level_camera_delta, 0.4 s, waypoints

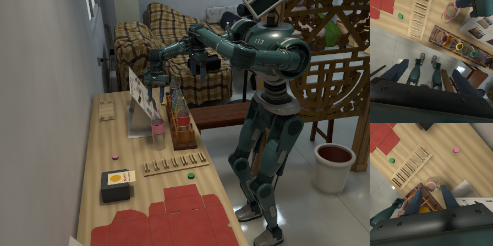R -170 702 1526, -9 96 -27, -94 1 33, 48. L 38 591 1533, 0 100 0, -33 0 94, 110. Base. Camera 971, -2 48 88, 100 4 0

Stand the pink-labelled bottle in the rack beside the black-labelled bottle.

R497516492499500501500 L500500500 B500500500
